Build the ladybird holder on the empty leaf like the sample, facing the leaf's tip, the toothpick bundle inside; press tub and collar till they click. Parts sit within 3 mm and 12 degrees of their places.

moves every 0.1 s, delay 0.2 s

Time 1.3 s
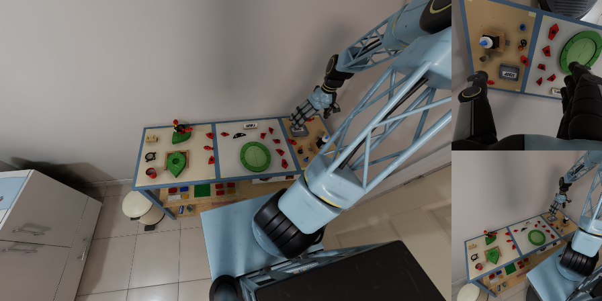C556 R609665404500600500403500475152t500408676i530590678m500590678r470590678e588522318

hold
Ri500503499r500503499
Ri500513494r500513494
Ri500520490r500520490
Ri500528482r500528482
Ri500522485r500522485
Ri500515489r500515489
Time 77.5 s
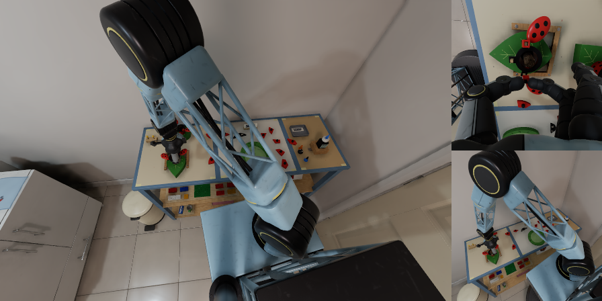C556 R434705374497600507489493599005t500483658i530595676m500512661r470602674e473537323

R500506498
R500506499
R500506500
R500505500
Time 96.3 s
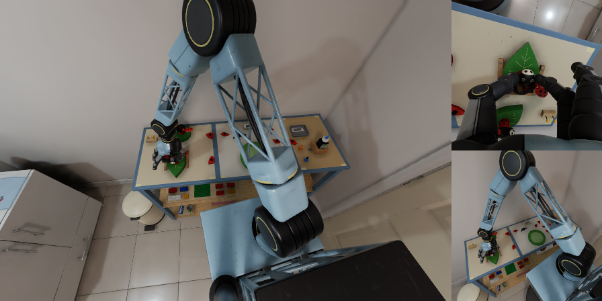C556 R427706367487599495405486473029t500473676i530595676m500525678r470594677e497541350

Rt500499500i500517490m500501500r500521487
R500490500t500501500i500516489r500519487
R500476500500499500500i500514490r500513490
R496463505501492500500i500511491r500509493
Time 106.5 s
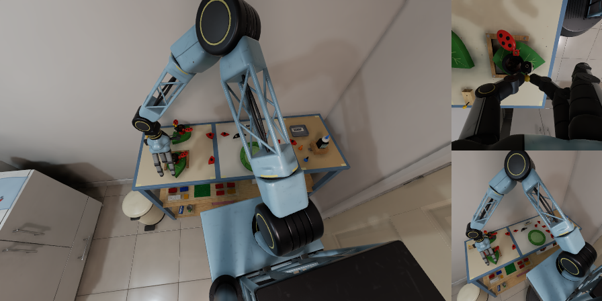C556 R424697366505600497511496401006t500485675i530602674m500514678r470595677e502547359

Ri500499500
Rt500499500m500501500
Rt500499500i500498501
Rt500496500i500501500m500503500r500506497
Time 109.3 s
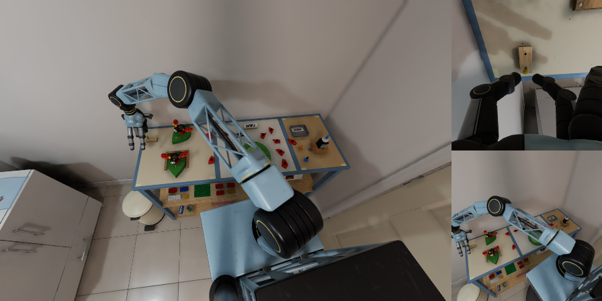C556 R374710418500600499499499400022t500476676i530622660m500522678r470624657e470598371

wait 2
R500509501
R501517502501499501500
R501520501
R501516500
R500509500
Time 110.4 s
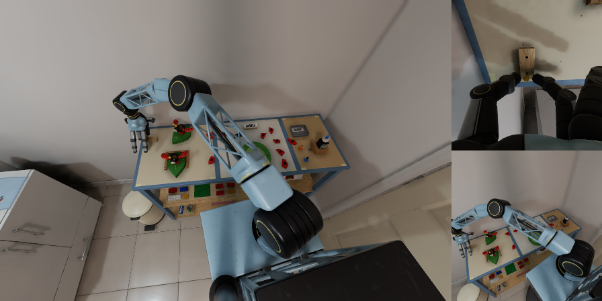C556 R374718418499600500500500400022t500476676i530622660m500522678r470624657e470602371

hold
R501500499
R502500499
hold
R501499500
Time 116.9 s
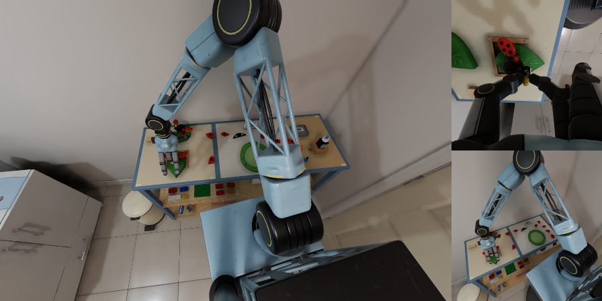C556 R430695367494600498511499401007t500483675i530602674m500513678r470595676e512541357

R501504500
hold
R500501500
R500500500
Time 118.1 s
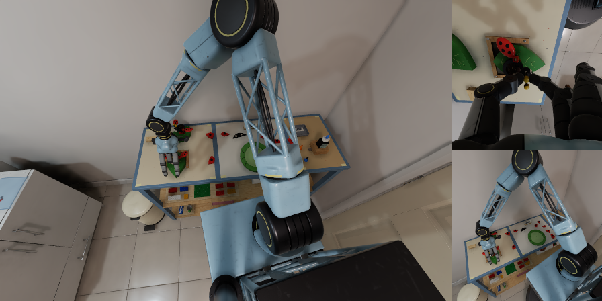C556 R430697367494600498511499401008t500483676i530603674m500514678r470595676e511542358

Rt500499500i500497502m500501500
Rt500496500i500504498m500505500r500505497
R500495500m500504500
R500485500500500499500t500494500i500510493m500506500r500512494
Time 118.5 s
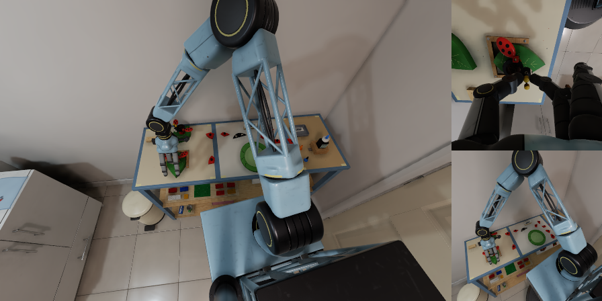C556 R430697367494600498511499401011t500481676i530600675m500515678r470595676e511542358

R499474498500500498500t500492500i500512492m500508500r500515491
R497466495501500498500t500489500i500516488m500510500r500516490
R494463491501500497500t500488500i500514489m500512500r500516489
R491464487501500497500t500489500i500507494m500511500r500512492
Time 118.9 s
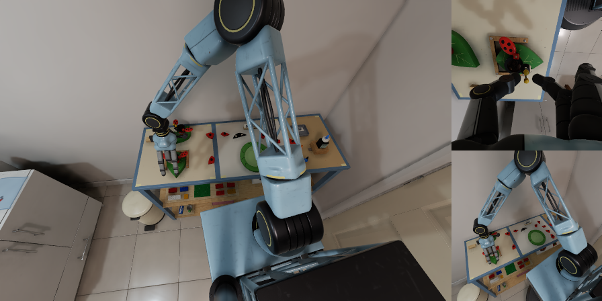C556 R429690366495600498511499401025t500474676i530608670m500523678r470608669e513539356

R491470487500500497500t500493500i500506495r500508493
R492478489500500498500
R495486493r500504496
R498494497r500503497
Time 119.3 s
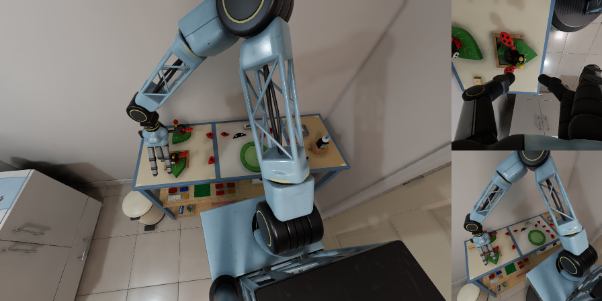C556 R426676361499600500511500401048t500463676i530614666m500535678r470621661e514532348

Ri500505496r500503497
Ri500505496r500503497
R500500500i500505496r500503497
Ri500505496r500507494
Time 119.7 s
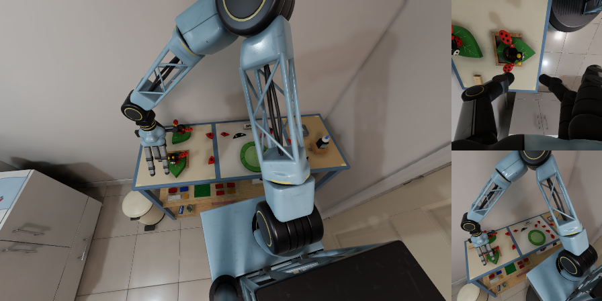C556 R425673360500600500511500401050t500462676i530617663m500535678r470618662e514530346

Ri500505496r500507494
hold
hold
hold
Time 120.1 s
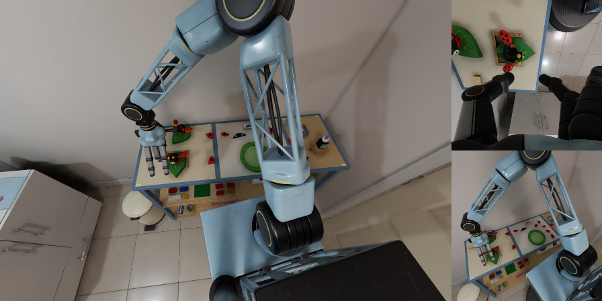C556 R425673360500600500511500401050t500462676i530623659m500535678r470623659e514531346

hold
hold
hold
hold
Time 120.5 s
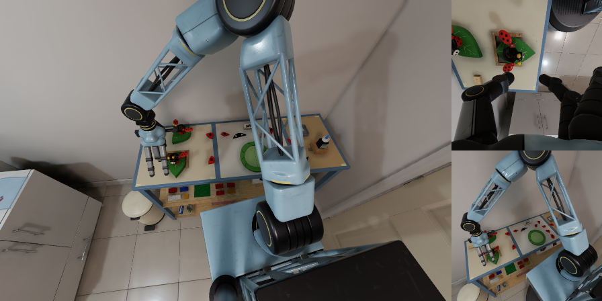C556 R425673360500600500511500401050t500462676i530625657m500535678r470625657e514531346

hold
hold
hold
hold
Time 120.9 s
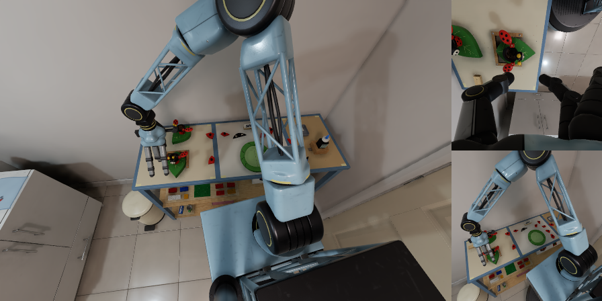C556 R425673360500600500511500401050t500462676i530625657m500535678r470625657e514531346

done
